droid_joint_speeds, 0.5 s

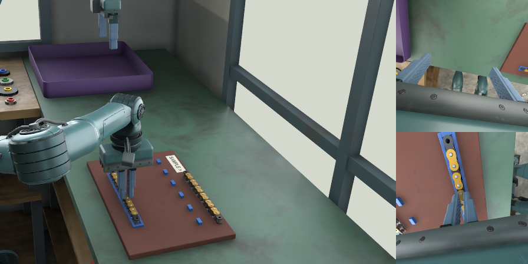R joints 121 54 -118 109 -74 82 -40, 430 -252 43, 1 0 -100, -100 1 -1, 8. L joints 140 23 -127 64 -45 100 -150, 505 203 267, 0 0 -100, 0 -100 0, 110. Torso joints 265. Base. Camera 127 -1281 727, 38 82 -44, 92 -39 7

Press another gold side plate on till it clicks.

[0.08, 0.01, 0.06, -0.02, 0.07, 0.11, -0.01, 0.92, 0.02, 0.02, 0.00, 0.03, 0.00, -0.01, 0.01, 0.00, 0.000, 0.000, 0.000, 0.000]
